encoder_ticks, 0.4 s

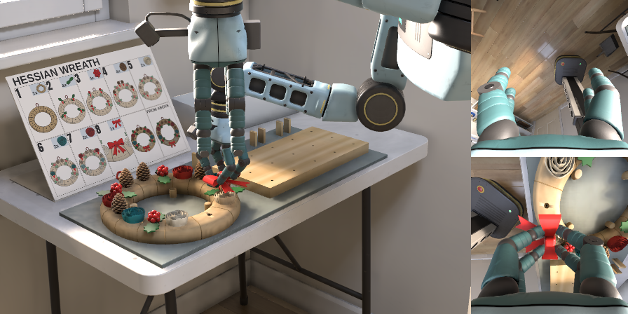R joints 2 -3 12 105 -4 -103 34, 410 -297 119, 4 -3 -100, 68 -73 5, 11, tips 18 -13 129, 19 15 130, -19 15 130, -19 -14 130. L joints 120 69 -106 111 104 -98 131, 428 307 442, 0 0 -100, 0 -100 0, 112, tips 19 66 131, 19 -66 131, -19 -66 131, -19 66 131. Torso joints 810. Base. Camera 448 1182 754, -4 -93 -37, -100 5 -1
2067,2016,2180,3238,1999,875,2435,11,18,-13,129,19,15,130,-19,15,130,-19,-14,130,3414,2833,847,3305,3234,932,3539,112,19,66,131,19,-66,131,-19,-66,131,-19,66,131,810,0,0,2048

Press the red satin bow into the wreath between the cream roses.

2089,2015,2178,3212,2001,866,2436,0,19,13,113,19,-28,97,-19,-28,96,-19,26,99,3414,2833,847,3305,3235,931,3539,112,19,66,131,19,-66,131,-19,-66,131,-19,66,131,810,0,0,2048
